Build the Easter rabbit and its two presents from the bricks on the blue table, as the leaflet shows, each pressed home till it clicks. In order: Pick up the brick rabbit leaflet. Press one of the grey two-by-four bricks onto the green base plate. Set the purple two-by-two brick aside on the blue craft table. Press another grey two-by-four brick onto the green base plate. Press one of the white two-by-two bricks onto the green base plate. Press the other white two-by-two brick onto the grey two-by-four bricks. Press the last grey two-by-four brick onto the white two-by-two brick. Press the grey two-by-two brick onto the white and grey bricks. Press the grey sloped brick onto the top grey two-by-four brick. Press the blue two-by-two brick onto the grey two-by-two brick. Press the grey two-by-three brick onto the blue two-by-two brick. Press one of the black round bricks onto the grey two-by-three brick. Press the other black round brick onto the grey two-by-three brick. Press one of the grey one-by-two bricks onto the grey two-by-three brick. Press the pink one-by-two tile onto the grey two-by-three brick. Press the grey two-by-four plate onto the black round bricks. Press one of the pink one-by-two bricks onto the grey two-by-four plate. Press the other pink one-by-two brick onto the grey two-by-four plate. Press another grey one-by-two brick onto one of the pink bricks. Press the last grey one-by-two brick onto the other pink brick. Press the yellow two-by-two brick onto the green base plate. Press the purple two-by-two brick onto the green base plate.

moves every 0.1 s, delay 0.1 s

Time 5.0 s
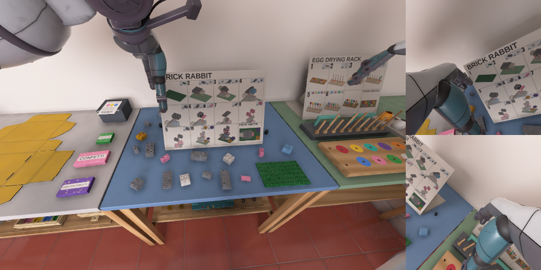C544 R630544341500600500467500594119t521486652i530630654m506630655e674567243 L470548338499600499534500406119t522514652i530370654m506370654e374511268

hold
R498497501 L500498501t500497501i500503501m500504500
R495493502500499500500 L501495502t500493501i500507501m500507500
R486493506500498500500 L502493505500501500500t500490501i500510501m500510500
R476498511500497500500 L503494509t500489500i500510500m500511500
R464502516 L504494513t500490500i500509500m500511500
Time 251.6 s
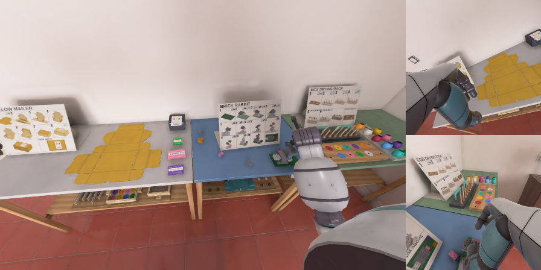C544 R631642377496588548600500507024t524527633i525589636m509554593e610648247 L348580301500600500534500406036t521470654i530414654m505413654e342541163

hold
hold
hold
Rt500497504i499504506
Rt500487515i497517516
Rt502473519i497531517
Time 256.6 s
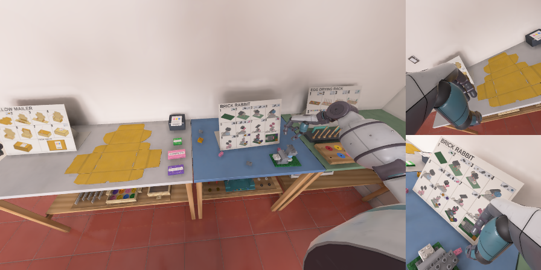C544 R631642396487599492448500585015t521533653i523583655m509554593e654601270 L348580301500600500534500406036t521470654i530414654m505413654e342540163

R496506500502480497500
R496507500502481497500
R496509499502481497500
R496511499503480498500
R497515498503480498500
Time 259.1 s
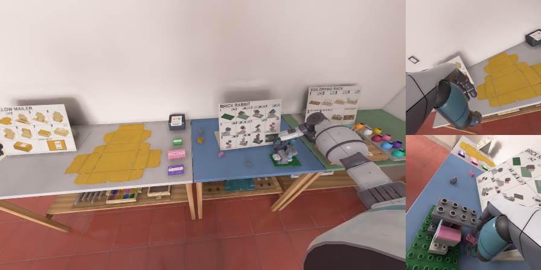C544 R627672395500600499403500523008t521539653i523579655m509554593e642607285 L348580301500600500534500406036t521470654i530414654m505413654e342541163

Rt500504500i500496500
Rt500504500i500496500
Rt500504500i501496500
Rt500503499i500497499
Rt501510497i502490497m500500497
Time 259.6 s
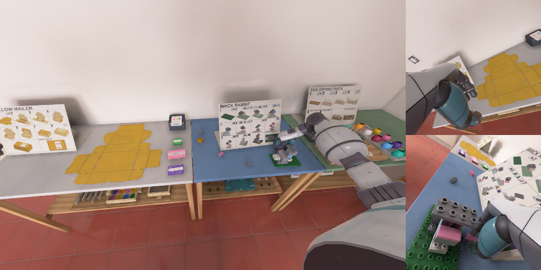C544 R628672395500600499403501523002t521542654i524575655m509554593e642607285 L348580301500600500534500406036t521470654i530414654m505413654e342541163

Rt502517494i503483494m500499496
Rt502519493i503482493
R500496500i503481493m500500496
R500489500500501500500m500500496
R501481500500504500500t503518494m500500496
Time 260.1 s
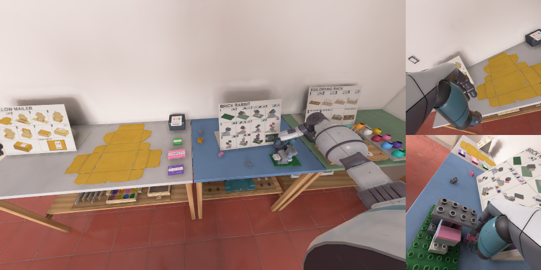C544 R628670395500600499403501523000t521544652i524574654m509554587e643607285 L348580301500600500534500406036t521470654i530414654m505413654e342541163

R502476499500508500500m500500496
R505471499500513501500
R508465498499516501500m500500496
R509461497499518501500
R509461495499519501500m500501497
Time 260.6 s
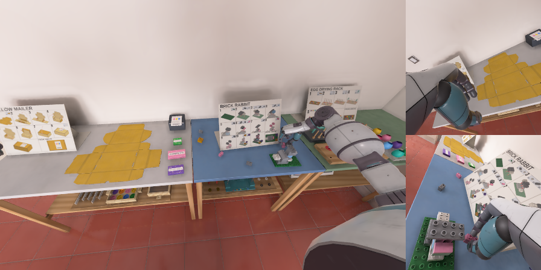C544 R630654395500600498410501544000t521544653i524574654m509554581e650602277 L348580301500600500534500406036t521470654i530414654m505413654e342541163

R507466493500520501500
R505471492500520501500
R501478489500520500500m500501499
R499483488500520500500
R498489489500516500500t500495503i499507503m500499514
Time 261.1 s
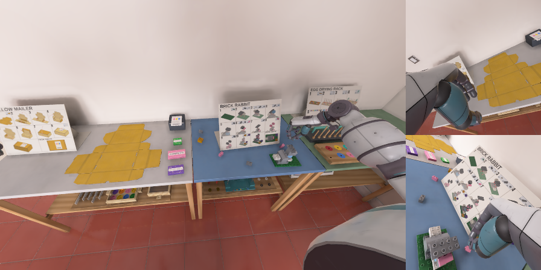C544 R632640390499600498431501572000t522551651i526566652m509556579e657600265 L348580301500600500534500406036t521470654i530414654m505413654e342541163

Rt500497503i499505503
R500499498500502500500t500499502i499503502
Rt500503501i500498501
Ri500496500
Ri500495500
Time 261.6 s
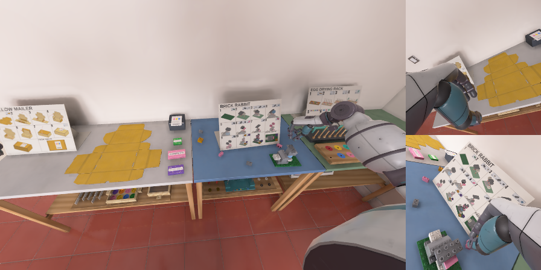C544 R632639388499600498436501577000t521550654i525569655m509554593e657601261 L348580301500600500534500406036t521470654i530414654m505413654e342541163

Rt500505499i500497499
R500497500500501500500t500501499i500500499
R500493500500504500500t500491499i499510500
R500491501500507500500t501488499i498517500
R500492501500510500500t500481500i498516500
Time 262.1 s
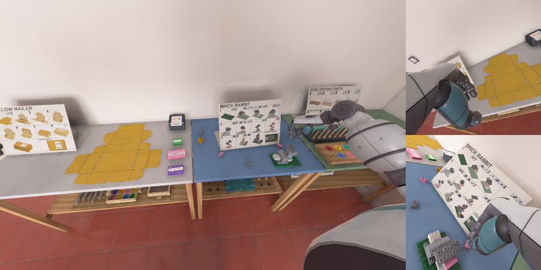C544 R632637389499600498440501580001t522544653i524577655m509554593e658600261 L348580301500600500534500406036t521470654i530414654m505413654e342541163

R500494503500513500500
R500495504501516500500
R501498506501517500500
R500501506500519499500
R500503508500519499500
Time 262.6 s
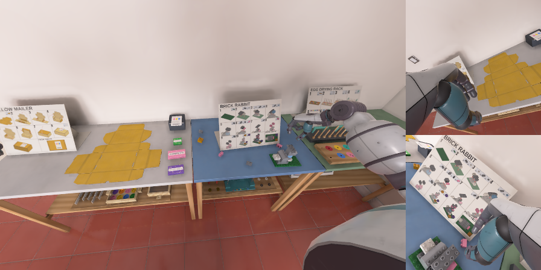C544 R632635391498600499464501593019t521531653i522586655m509554593e657602259 L348580301500600500534500406036t521470654i530414654m505413654e342541163

R499504508500520499500
R500506508501520500500
R500506507501519500500
R500507507500519499500
R500507507500519499500
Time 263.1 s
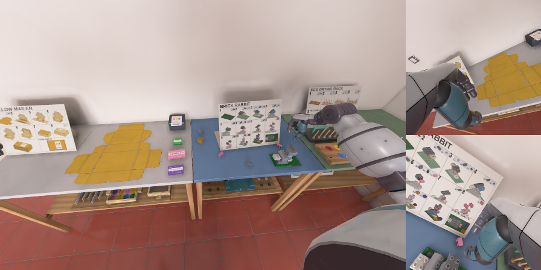C544 R632638395498600499497501600019t521530653i522586655m509554593e655606260 L348580301500600500534500406036t521470654i530414654m505413654e342541163

R500509507500520499500
R500510507501520499500
R500510508501520499500
R500512508500519499500
R500514508500519499500
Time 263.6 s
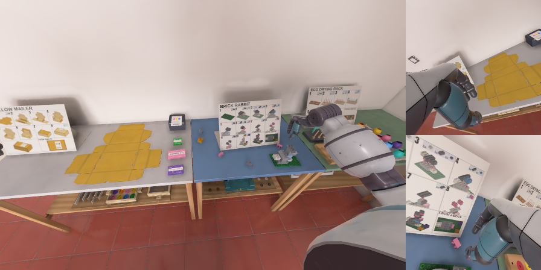C544 R633643398499600500531501595019t521530653i522586655m509554593e649612263 L348580301500600500534500406036t521470654i530414654m505413654e342541163

R500515508500519499500
R500518507500520499500e485512513
R500521507499520499500
R500525507500518499500
R499528507500517499500
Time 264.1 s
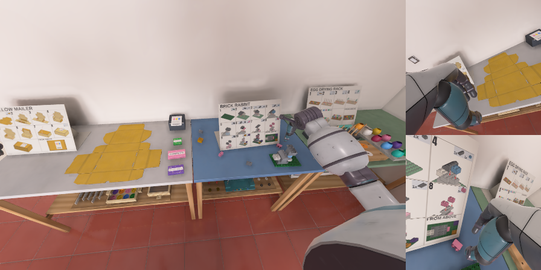C544 R633653402499600500561501579019t521530653i522586655m509554593e641619270 L348580301499600500534500406036t521470654i530414654m505413654e342541163

R499530505500515499500
R499529503500513499500
R500527501500509499500
R500522500500505500500
R500514500500502500500
